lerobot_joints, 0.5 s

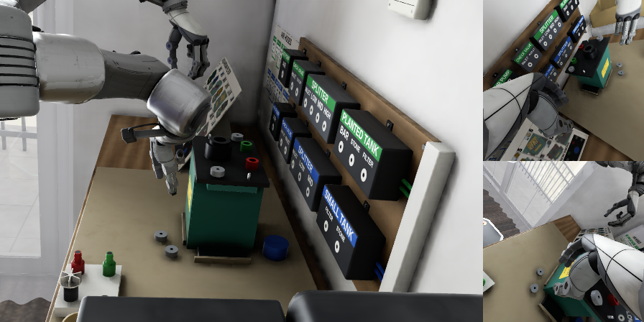R joints 100 69 -92 122 128 -38 -51, 543 -106 196, 16 10 -98, -22 97 7, 44, tips 14 21 134, 26 81 135, 7 81 136, -11 44 71. L joints 99 88 -78 125 100 -61 26, 570 270 315, -7 5 -100, -82 56 9, 38, tips 14 -24 134, 26 -78 136, 6 -78 136, -11 -44 71. Torso joints 656. Base. Camera 516 -941 623, 18 90 -40, 98 -13 14
{"right_j1.pos": 100.0, "right_j2.pos": 69.4, "right_j3.pos": -92.3, "right_j4.pos": 121.7, "right_j5.pos": 127.8, "right_j6.pos": -38.0, "right_j7.pos": -51.0, "right_grip.pos": 42, "right_thumb_x.pos": 13.7, "right_thumb_y.pos": 20.6, "right_thumb_z.pos": 133.8, "right_index_x.pos": 25.9, "right_index_y.pos": 81.1, "right_index_z.pos": 134.9, "right_middle_x.pos": 7.0, "right_middle_y.pos": 80.6, "right_middle_z.pos": 135.8, "right_ring_x.pos": -11.1, "right_ring_y.pos": 43.9, "right_ring_z.pos": 71.0, "left_j1.pos": 98.7, "left_j2.pos": 88.4, "left_j3.pos": -78.5, "left_j4.pos": 124.8, "left_j5.pos": 99.8, "left_j6.pos": -60.7, "left_j7.pos": 26.1, "left_grip.pos": 36, "left_thumb_x.pos": 14.2, "left_thumb_y.pos": -24.0, "left_thumb_z.pos": 133.6, "left_index_x.pos": 25.8, "left_index_y.pos": -77.6, "left_index_z.pos": 135.7, "left_middle_x.pos": 6.4, "left_middle_y.pos": -78.2, "left_middle_z.pos": 135.7, "left_ring_x.pos": -10.7, "left_ring_y.pos": -43.6, "left_ring_z.pos": 71.2, "t1.pos": 656.4, "forward.pos": 0.0, "left.pos": 0.0, "turn_left.pos": 0.0}

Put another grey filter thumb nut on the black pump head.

{"right_j1.pos": 91.3, "right_j2.pos": 63.5, "right_j3.pos": -98.5, "right_j4.pos": 119.5, "right_j5.pos": 121.9, "right_j6.pos": -30.0, "right_j7.pos": -57.4, "right_grip.pos": 43, "right_thumb_x.pos": 14.2, "right_thumb_y.pos": 20.8, "right_thumb_z.pos": 133.6, "right_index_x.pos": 25.5, "right_index_y.pos": 81.8, "right_index_z.pos": 134.8, "right_middle_x.pos": 7.0, "right_middle_y.pos": 80.6, "right_middle_z.pos": 135.7, "right_ring_x.pos": -11.1, "right_ring_y.pos": 43.6, "right_ring_z.pos": 70.3, "left_j1.pos": 98.7, "left_j2.pos": 88.4, "left_j3.pos": -78.5, "left_j4.pos": 124.8, "left_j5.pos": 99.8, "left_j6.pos": -60.7, "left_j7.pos": 26.1, "left_grip.pos": 36, "left_thumb_x.pos": 14.1, "left_thumb_y.pos": -24.1, "left_thumb_z.pos": 133.6, "left_index_x.pos": 25.8, "left_index_y.pos": -78.1, "left_index_z.pos": 135.5, "left_middle_x.pos": 6.4, "left_middle_y.pos": -78.3, "left_middle_z.pos": 135.7, "left_ring_x.pos": -10.7, "left_ring_y.pos": -43.7, "left_ring_z.pos": 71.1, "t1.pos": 656.6, "forward.pos": 0.0, "left.pos": 0.1, "turn_left.pos": 0.0}
